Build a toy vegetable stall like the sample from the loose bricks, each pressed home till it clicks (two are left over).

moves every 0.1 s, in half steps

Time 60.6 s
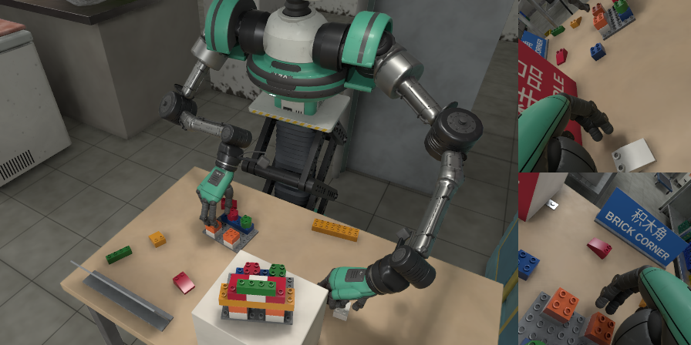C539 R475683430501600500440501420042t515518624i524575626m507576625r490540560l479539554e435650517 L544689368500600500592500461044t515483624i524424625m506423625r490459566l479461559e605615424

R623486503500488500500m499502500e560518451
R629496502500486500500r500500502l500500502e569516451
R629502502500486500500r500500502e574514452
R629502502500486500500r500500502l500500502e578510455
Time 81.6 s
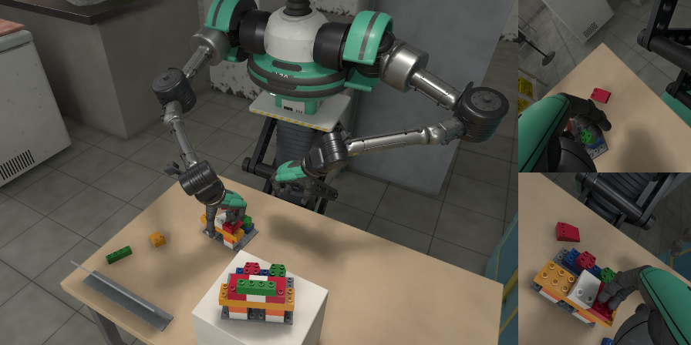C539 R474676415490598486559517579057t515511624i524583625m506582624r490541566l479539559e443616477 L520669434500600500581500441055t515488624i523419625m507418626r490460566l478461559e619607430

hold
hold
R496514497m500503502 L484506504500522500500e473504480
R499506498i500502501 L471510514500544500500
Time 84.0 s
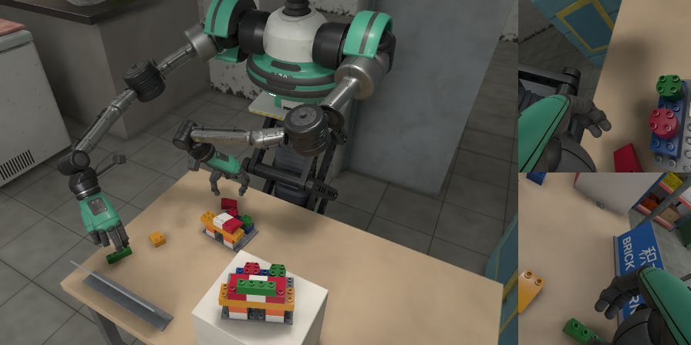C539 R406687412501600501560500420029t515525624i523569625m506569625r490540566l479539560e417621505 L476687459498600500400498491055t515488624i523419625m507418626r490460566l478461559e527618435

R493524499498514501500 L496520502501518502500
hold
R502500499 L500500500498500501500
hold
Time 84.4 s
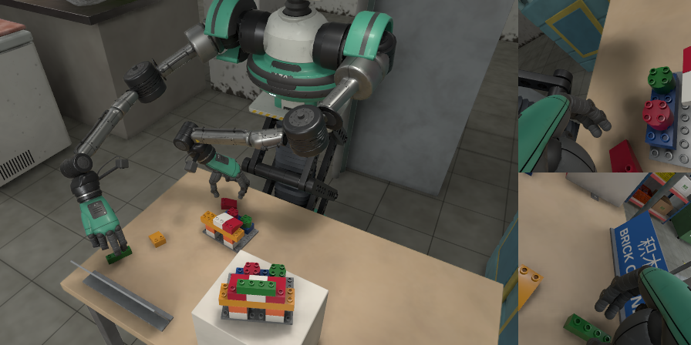C539 R406689412500600500557500418029t515525624i523569625m506569625r490540566l479539560e417622506 L475689459497600500400497496055t515488624i523419625m507418626r490460566l478461559e526620436

hold
L498512501
L498524501500498500500e501522511
L499532503e503532514
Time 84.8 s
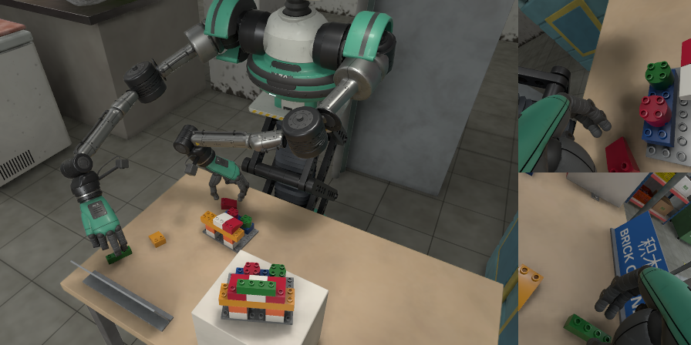C539 R406689412500600500557500418029t515525624i523569625m506569625r490540566l479539560e417622506 L475692460498600500400498496055t515488624i523419625m507418626r490460566l478461559e526622437

L501534502e503528514
L500532500e500516512
L500524500t500497501i500503501m500503500
L501516502t500494501i500505501m500505500
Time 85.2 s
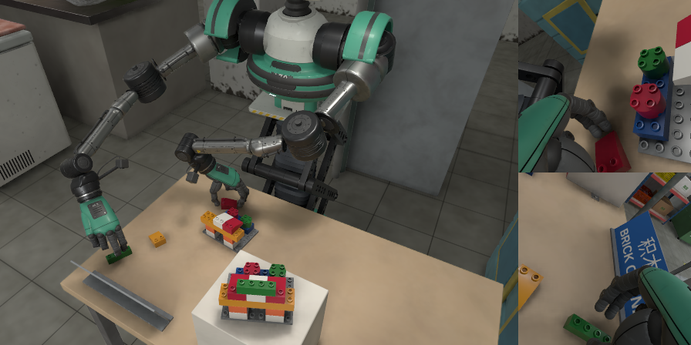C539 R406689412500600500557500418029t515525624i523569625m506569625r490540566l479539560e417622506 L475698460498600499400498496052t515487624i523420626m507419625r490460566l478461559e526626440

L500510500m500505499e503512505
Lt500496500i500505500m500505500
Lt500496500i500505500m500505500
Lt500500499i500506499m500499500
hold
Lt500501500
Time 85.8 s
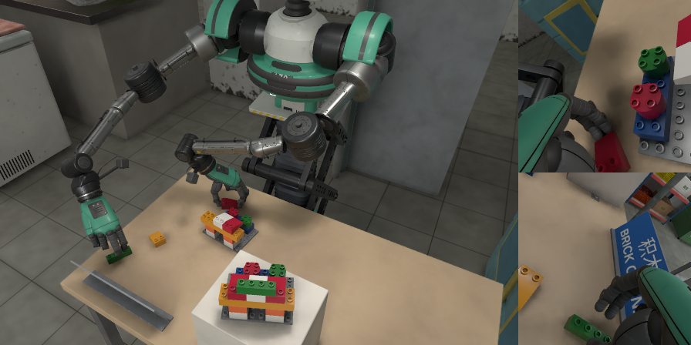C539 R406689412500600500557500418029t515525624i523569625m506569625r490540566l479539560e417622506 L475698460499600499400499495046t515483624i523422625m507422625r490460566l478461559e526627441

Lt500496500i500502500m500501500
Lt501493500i500503500m500503500r500500497l501499498
hold
Lr500500497l501500497
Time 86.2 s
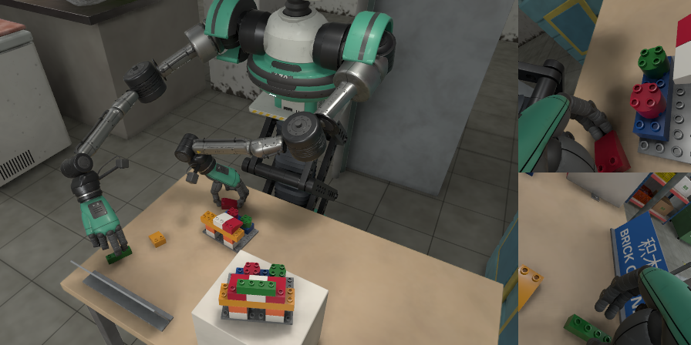C539 R406689412500600500557500418029t515525624i523569625m506569625r490540566l479539560e417622506 L475698460498600499400498495045t515482624i524422625m507422625r490460564l479461558e526627441

Lt500495499i500504500r500500497l500500498
Ll500500498
hold
L499494498501498502500r500499498l500499498
L498470496501494502500
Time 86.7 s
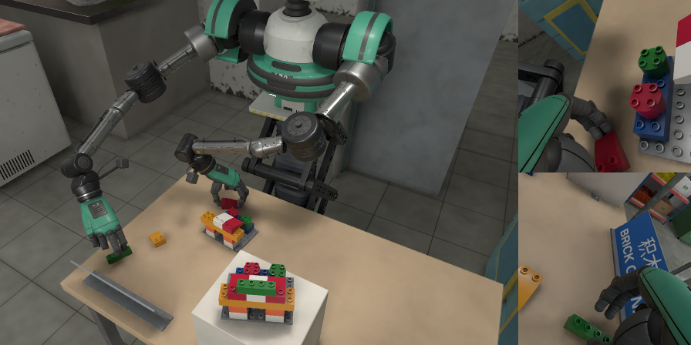C539 R406689412500600500557500418029t515525624i523569625m506569625r490540566l479539560e417622506 L475698460498600499400498495044t515482624i524422626m507422625r490460561l478460555e526627441

L493442483501476502500
L487426459500450500500e511468471
L481426440500430500500e509452466
L475434425500424500500e507446467
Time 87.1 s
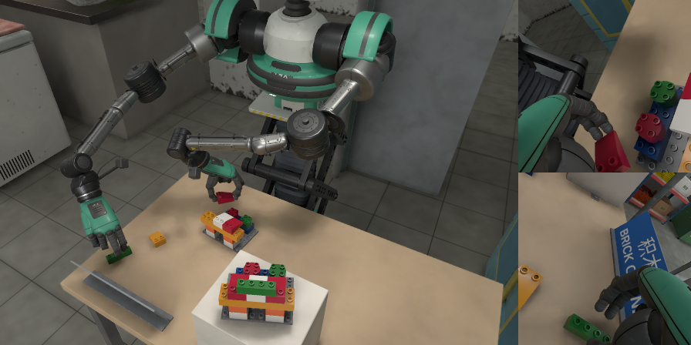C539 R406689412500600500557500418029t515525624i523569625m506569625r490540566l479539560e417622506 L473686454498600499404498470044t515482624i524423626m507423625r490459560l478460554e528620435

L473446417500424500500e505456477
L471456413500426500500e500460484
L478478430500444500500e493474495
L487510459500472500500e488496507
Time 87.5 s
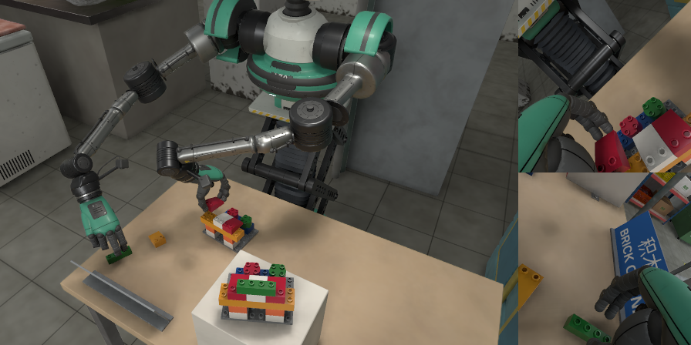C539 R406689412500600500557500418029t515525624i523569625m506569625r490540566l479539560e417622506 L467676435500600499437499423044t515482624i524423626m507423625r490459560l478460554e528612431

L494524485
L498516496
L500504500
hold
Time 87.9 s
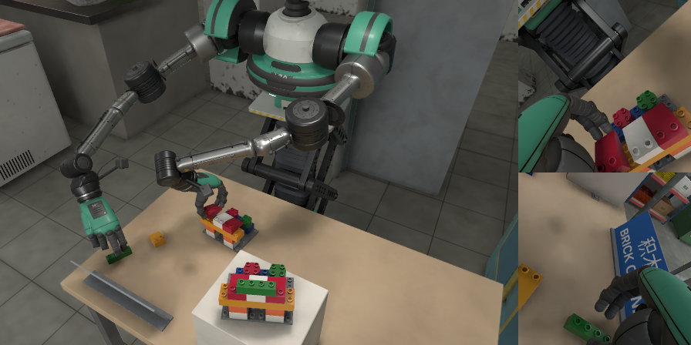C539 R406689412500600500557500418029t515525624i523569625m506569625r490540566l479539560e417622506 L466679433500600499439499421044t515482624i524423626m507423625r490459560l478460554e526613433

hold
R496508497 L504504498502498499500
R495518496 L507510496
R496528497 L510510497502498499500
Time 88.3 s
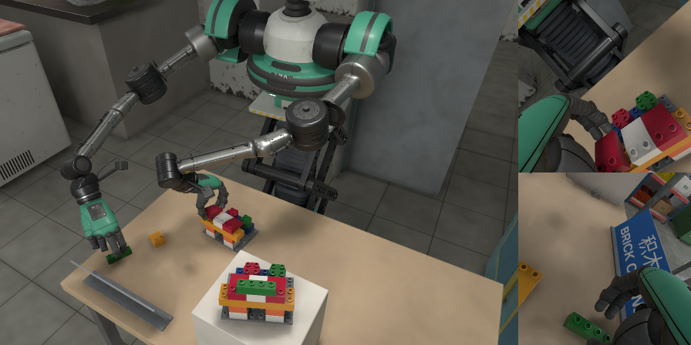C539 R405691412500600500557500418029t515525624i523569625m506569625r490540566l479539560e418623505 L467680433500600500440500420044t515482624i524423626m507423625r490459560l478460554e527614433

R499534498t500503500i500499500m500497500 L508506498502498499500
R500528500t500509500i500493500m500491500 L504504498
R503516501t500512500i500490500m500489500 L502504499
R500506500t500505500i500489500m500495500 L500504500
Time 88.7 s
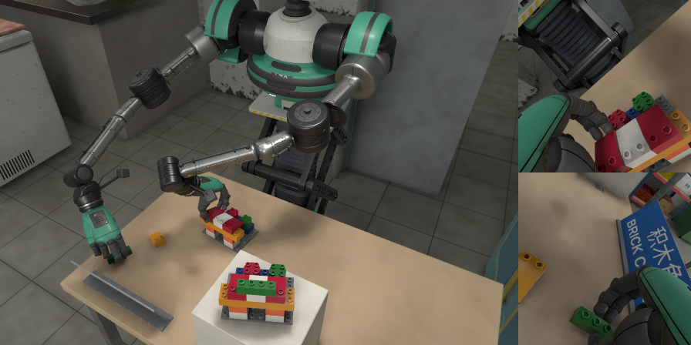C539 R405696411500600500557500418015t515532624i523563625m506561626r490540566l479539560e420625503 L468681432500600501440501420044t515482624i524423626m507423625r490459560l478460554e527615433

Rt500501500i500496500m500498500 L500504500
Rt501502499i500501500m500498499
Rt501508498i500500499m500496498r500500498l500500498
Rr500500497
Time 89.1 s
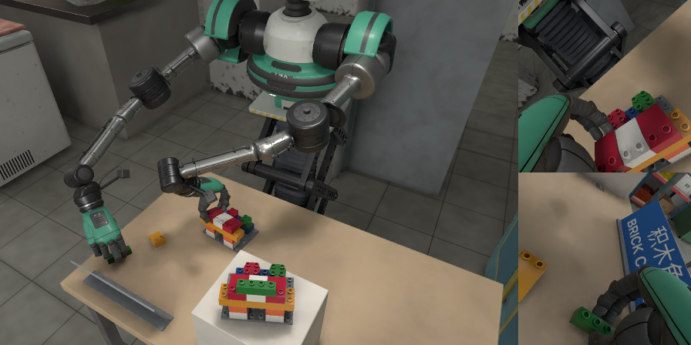C539 R405696411500600500557500418013t515533624i524561625m506560626r490540566l479539559e420625502 L468682432500600501440501420044t515482624i524423626m507423625r490459560l478460554e527615433

Rt500506498i500498499l501500497
Rr500500497 Lt501496500i499502500
Rm500496499r500500497l501501498 L503500501502500499500t500499500i500501500m500501500
Rr500500497l500501498 Lt500501500i500499500m500499500
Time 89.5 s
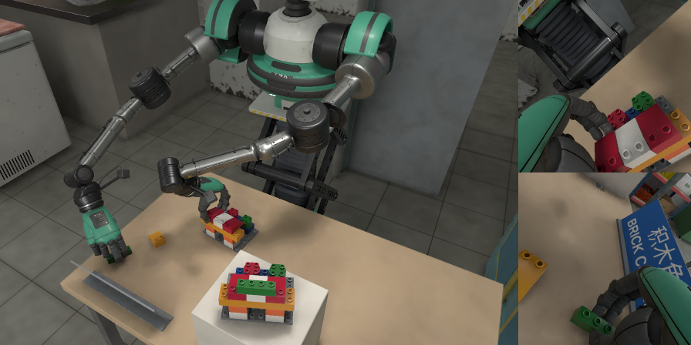C539 R405697411500600500557500418012t515533624i524561625m506560625r490540562l479539556e420625502 L468682432501600501440501420045t515482624i523423626m507423625r490459560l478460554e527615433

Lt500501500m500498500
L500496500t500502500i500498500m500497500
Rt500506499r499501499l500501499 L498480496496502502500t500502500i500497500m500497500
L492464490493502504500t500506500i500495500m500495500r500500501l500500501
L484460479487500509500m500497500r500501503l501501502
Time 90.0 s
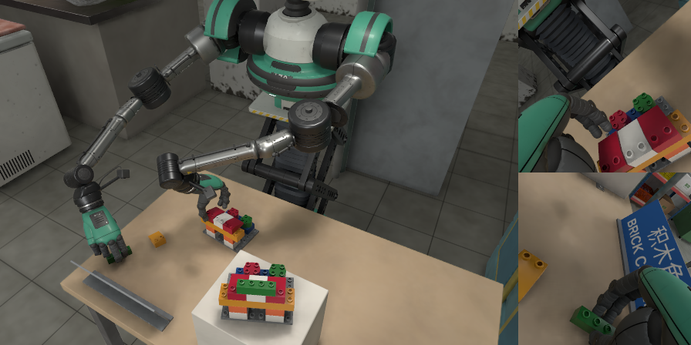C539 R405696411500600500557500418012t515533624i524561625m507560626r490541560l479541554e420625502 L467678431500600499440499420052t515486624i524419626m507418625r490459560l478460554e528613432

L476468470481498515500r500502503l501501504
L476486470481498515500r500501503l501501504
L482502476484500513500r500500502
L491512487490500508500r500500502l500500502
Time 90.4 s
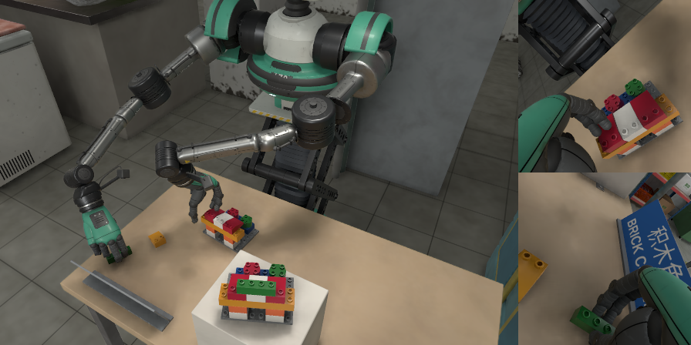C539 R405696411500600500557500418012t515533624i524561625m507560626r490541559l478541554e420625502 L462675425490599486441483421058t514490624i524417626m507417625r490460564l479461558e529610430

L497514495r500500502
L499516498
L499520498r500499501
L499522498m499498501
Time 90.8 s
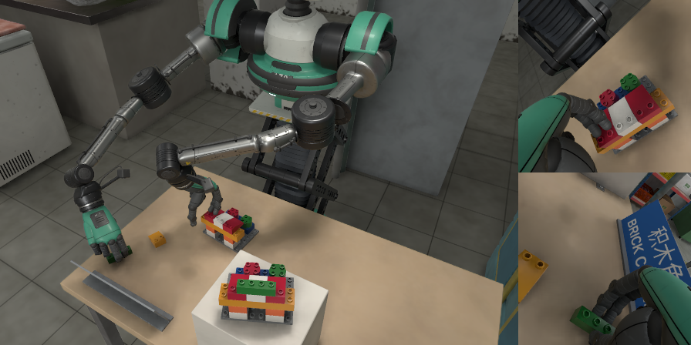C539 R405696412500600500557500418012t515533624i524561625m507560626r490541559l478541554e420625502 L462676424489598485442481421057t514490624i524417626m507418625r490460566l479461559e529611430

L500522496
L499522494
L497522495i500499500m499497502
hold
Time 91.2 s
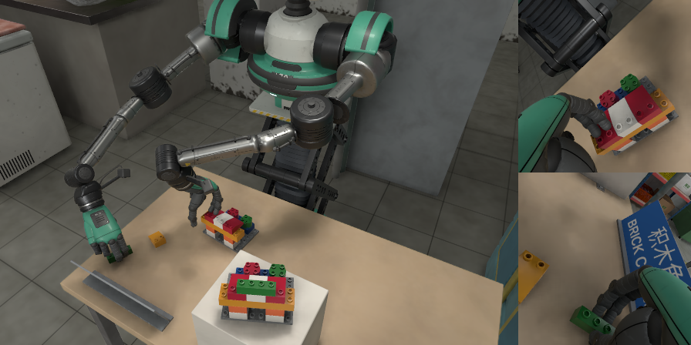C539 R405696412500600500557500418012t515533624i524561625m507560626r490541559l478541554e420625502 L462677424490598486441483421057t514490624i523417625m506418624r490460566l479461560e528611431

hold
Rt501513496i499495499m499493497 L498514496m500496502
R497498499t502523491i498490497m499488494 L499506498i500498500e507494492
R500484500t503530487i497486495m499484492r500501498l500500499 L497498499m500496503
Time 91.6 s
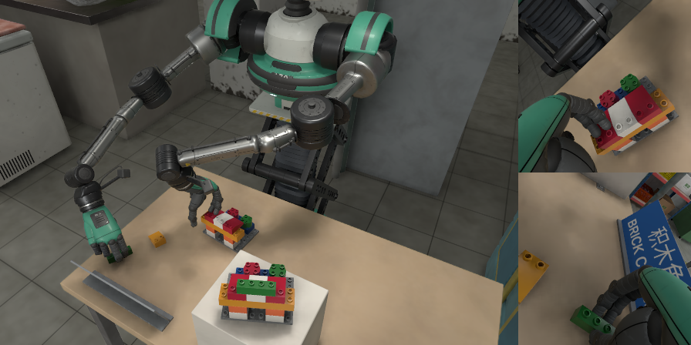C539 R405696412500600500557500418011t515534624i524560625m506560625r490541559l478541554e420625503 L462677424489598486441482421058t514490624i523416625m506418624r490460566l479461560e528610430

R507468501500502500500l500500498 L500492500m500496503
R528454505498514501500r500501498l500501498 L503476501498498501500i500501500
R551450511498530501500r500501498 L508462498498494501500t501502500i500499500m500497500
R573454517500542500500 L522458490500472500500t500506500i500495500m500496498
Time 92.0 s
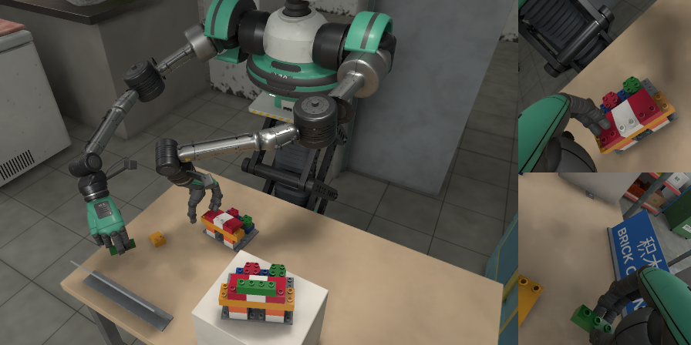C539 R410688412499600500548500412010t515535624i523560625m507559625r490542557l478542552e414622512 L463672424489598485443481420060t515490624i523416625m506414627r490460566l479461560e531608428

R592462518500548500500 L541464480504446498500t500506500
R603466517500552500500 L553476471505432497500m500498499
R605466518501552497500 L558488468508430498500e589504458
R602466519499552498500 L560494467506430499500e596504463
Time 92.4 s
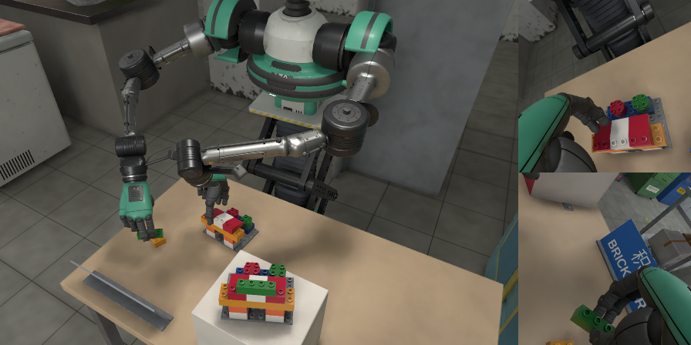C539 R430681416499600500514500401010t515535624i523560625m507559625r490543556l478542552e409619521 L473667419497599485483485403070t515496624i523411625m506410625r490460566l479461560e546608419

R599466519500554500500 L560496467506428499500e603506471
R596464518500554500500 L559498470507428501500e605508479
R598464517500554500500 L561498469505430502500
R598466517500554500500e533522439 L560498467505430502500
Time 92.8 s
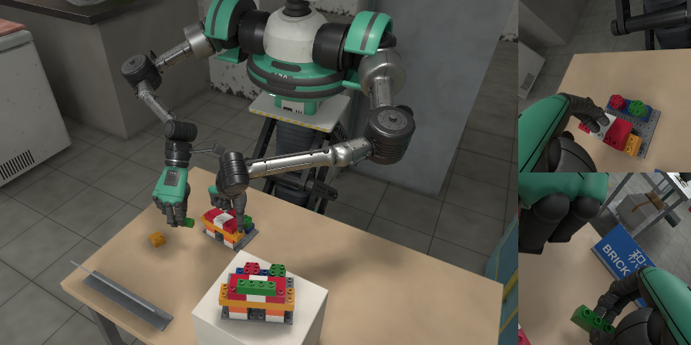C539 R451674420498600500475500403010t515535624i523560625m507559625r490543556l478542552e412622517 L485666412504599490534489407070t515496624i523411625m506410625r490460566l479461560e568609415

R598468517500554500500e544522426 L560496467506428503500
R588482515503546501500 L560496467506428503500
R576500513503536501500 L562496468505430504500
R548516508503522501500 L561498469503430505500
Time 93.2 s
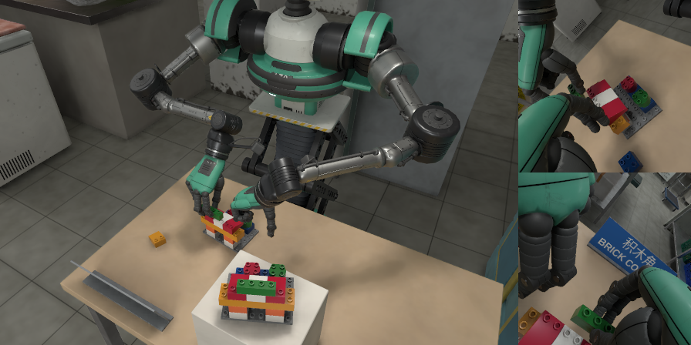C539 R468669423498600500447499415010t515535624i523560625m507559625r490543556l478542552e422628503 L497665405505600495572493431070t515496624i523411625m506410625r490460566l479461560e591609417

R521524505 L560498467503430505500
R504520503t501528487l500500499 L558498468503430505500
L559498470503430505500e582476537
L554498473500442504500
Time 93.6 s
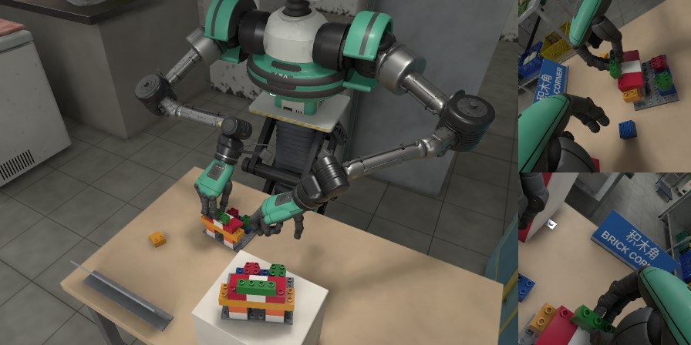C539 R472673424498600501442500419009t515535624i523560625m507559625r490543556l478542551e424630502 L509665399502600499597498476070t515496624i523411625m506410625r490460566l479461560e610606424

L545496478499458503500
R500500500 L527498487501476502500
L511500494
hold
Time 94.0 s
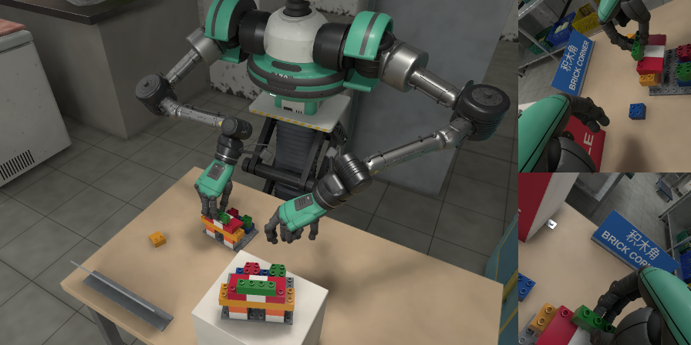C539 R472673424498600501442500419009t515535624i523560625m507559625r490543556l478542551e424630502 L517664395500600500600500503070t515496624i523411625m506410625r490460566l479461560e617604428

hold
R501504502495500498500
R500506504492498498500
R499508503
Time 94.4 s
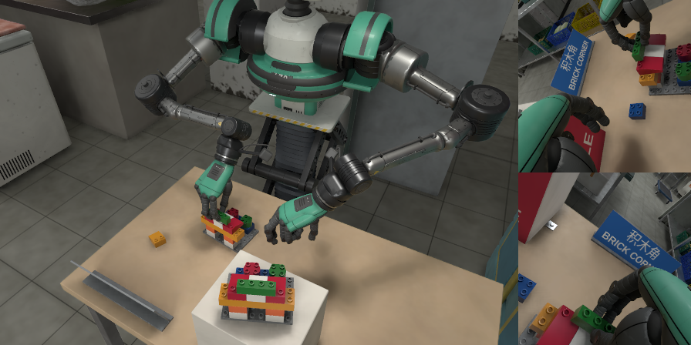C539 R472674424499600498442498418009t515535624i523560625m507559625r490543556l478542551e423631503 L517664394500600500600500503070t515496624i523411625m506410625r490460566l479461560e617604428

R498508501
R500508500498500501500
R501508502
R499512503
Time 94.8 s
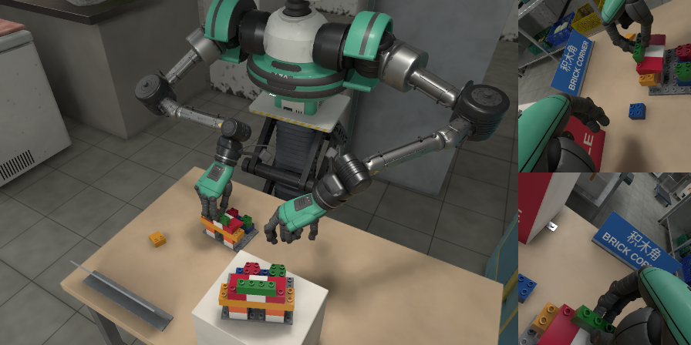C539 R472675424498600497443496418009t515535624i523560625m507559625r490543556l478542551e423631504 L517664395500600500600500503070t515496624i523411625m506410625r490460566l479461560e617604428

R499518503
R499522503
R499520503
R499520503
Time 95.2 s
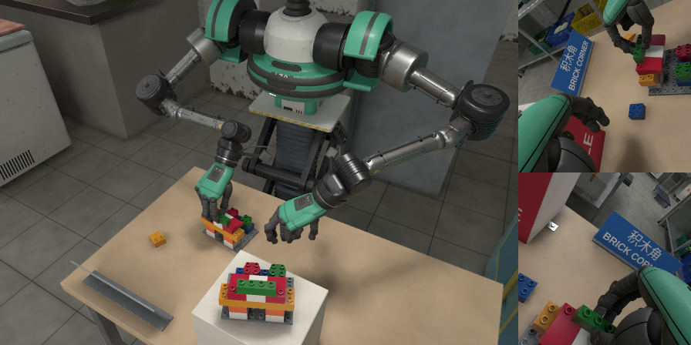C539 R472676424498600496443496418009t514535623i523560625m507559625r490543556l478542551e423632505 L517664395500600500600500503070t515496624i523411625m506410625r490460566l479461560e617604428

hold
Rt504529488
hold
R499518503t503522491i499489496m499488495
R499510503t501508498i500496499m500496499
R500504500t500499500i500501500m500501500
R500502500t499499500i499501500
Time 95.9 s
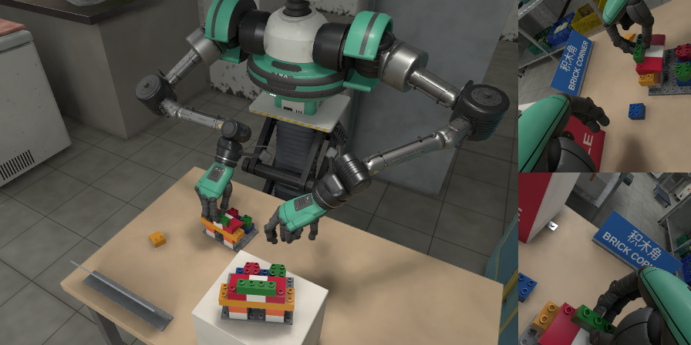C539 R472676424498600496443496418011t515534624i523561625m507560625r490543556l478542551e423632504 L517664395500600500600500503070t515496624i523411625m506410625r490460566l479461560e617604428

R500500500t499499500i499502500m500502500e498492496
R500498500t500498500i500502500m500502500
R500494500t500497500i500504500m500504500
R499478503500498500500t500497500i500502500m500503500
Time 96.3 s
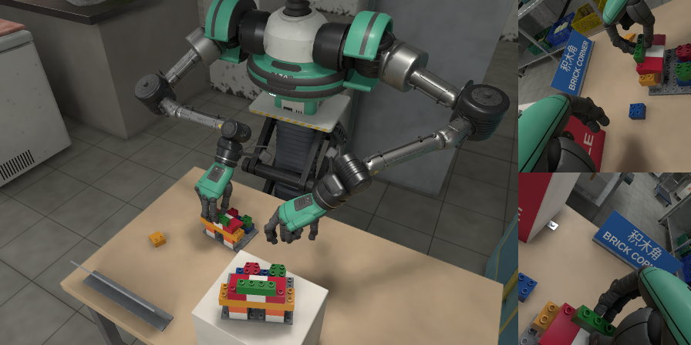C539 R472676424499600497443497418017t515531624i522564625m507563625r490543556l478542551e423631504 L517664395500600500600500503070t515496624i523411625m506410625r490460566l479461560e617604428

R492458507500492500500t500497500i500501500m500503500r500498502l500499501
R473448522502468499500t500492500i501506500m500507500r500499504l501498505
R453452539502442499500t500487500i501512500m500512500l501499504
R438468554502430499500t501483500i501517500m500516500r500499506l501498504
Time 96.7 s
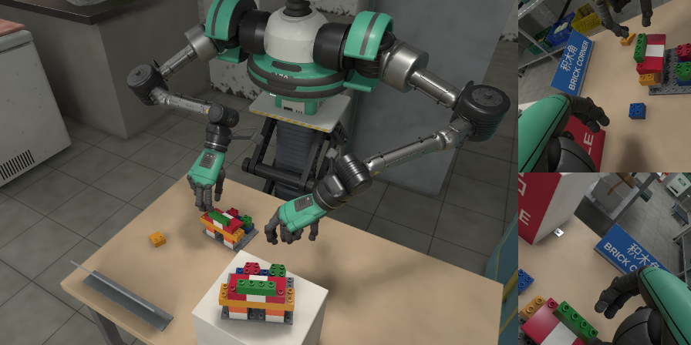C539 R467667429499600498462498408032t514523624i523571625m507571625r490541560l478540554e415624513 L517664394500600500600500503070t515496624i523411625m506410625r490460566l479461560e617604428

R432484563503428501500t501482500i500518500m499517500r500499505l501498503
R430494563503426501500t500484500i500516500m499516500r500499505l501499503
R432496563502426499500r500500502
R431498561502430499500m500505500r500500502l500500502
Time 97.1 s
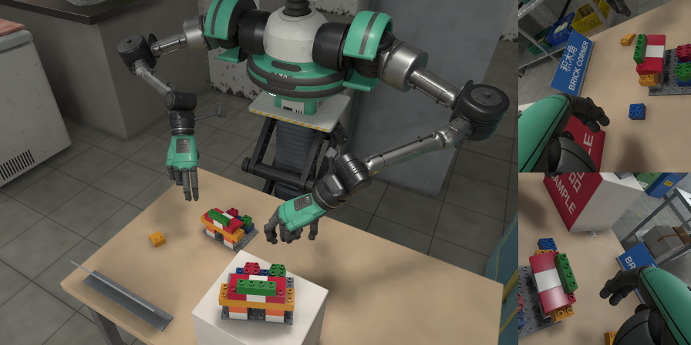C539 R453665442500600499514500401072t515504624i523591625m506591626r490540565l479539558e405612539 L517664395500600500600500503070t515496624i523411625m506410625r490460566l479461560e617604428

R433498557502434499500r500500501
R444498547502448499500l500500501
R457498535500466500500
R475500521500482500500
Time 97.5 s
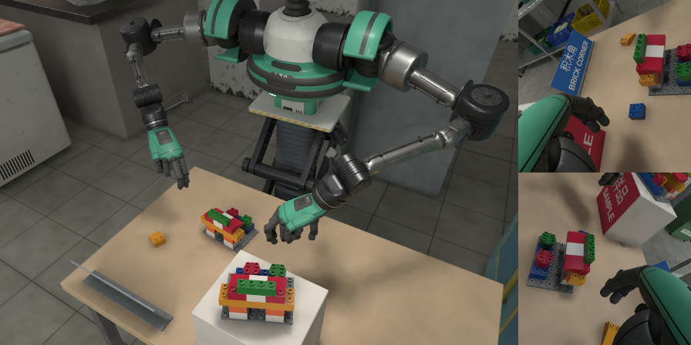C539 R442664451500600500548500412075t515502624i523592625m506592626r490540566l479539559e405604552 L517664395500600500600500503070t515496624i523411625m506410625r490460566l479461560e617604428

hold
hold
hold
hold
